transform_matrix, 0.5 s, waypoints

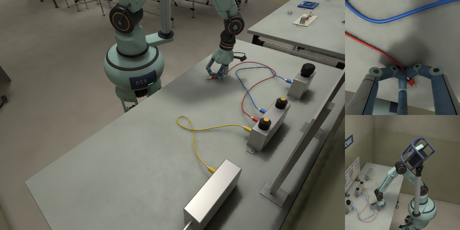R 276 299 858, -7 -17 -98, 47 -88 12, 0, tips 0 0 130, 10 8 130, -8 5 130. Camera 941 -205 1430, -66 26 -71, 42 90 -6
matrix: 0.881 0.467 -0.068 0.276 0.451 -0.876 -0.169 0.299 -0.139 0.118 -0.983 0.858; gripper: 0.000; thumb: 0.000 0.000 0.130; index: 0.010 0.008 0.130; middle: -0.008 0.005 0.130

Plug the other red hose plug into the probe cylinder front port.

matrix: 0.882 0.467 -0.068 0.276 0.451 -0.876 -0.169 0.299 -0.139 0.118 -0.983 0.868; gripper: 0.017; thumb: 0.000 0.018 0.113; index: -0.013 -0.007 0.106; middle: 0.014 -0.008 0.106
